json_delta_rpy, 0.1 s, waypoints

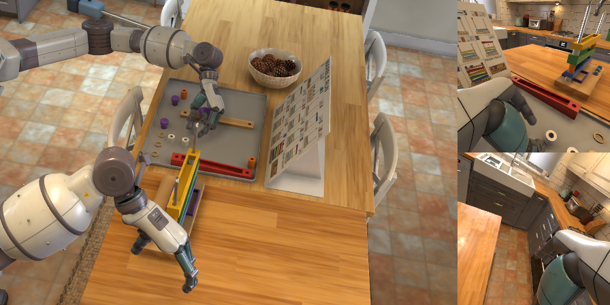R 777 -553 288, 0 0 -100, 87 -50 0, 119, tips 21 -14 152, 30 130 154, 6 130 155. L 813 209 50, -39 -42 -82, -74 67 1, 15, tips 22 -32 153, 23 -83 155, 9 -54 93. Base. Camera 816 -1385 1345, 6 75 -65, 99 3 12

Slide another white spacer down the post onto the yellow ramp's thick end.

{"right": {"position": {"x": -0.3, "y": -0.3, "z": -0.1}, "rotation": {"roll": 0.2, "pitch": -0.1, "yaw": 0.1}, "thumb": {"thumb_x": -0.1, "thumb_y": 0.1, "thumb_z": 0.0}}, "left": {"position": {"x": -5.4, "y": -4.8, "z": -4.9}, "rotation": {"roll": 0.2, "pitch": -0.3, "yaw": 0.2}, "grip": 0.12, "thumb": {"thumb_x": -0.2, "thumb_y": 0.4, "thumb_z": -0.1}, "index": {"index_x": 0.0, "index_y": 0.2, "index_z": -0.1}, "middle": {"middle_x": 0.0, "middle_y": 0.2, "middle_z": -0.4}}, "base": {"forward": 0.0, "left": 0.2, "turn_left": 0.0}}
